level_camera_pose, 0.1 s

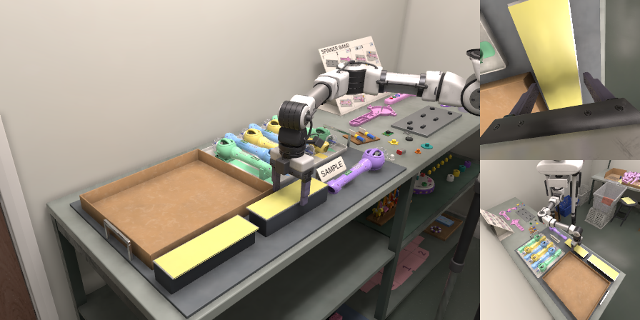R 131 592 948, 1 100 0, 67 0 -74, 87. Base. Camera 663, 0 46 89, 100 0 0
R533648487501600500567500426087 B500500500

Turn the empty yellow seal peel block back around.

R533645487501600500569500427070
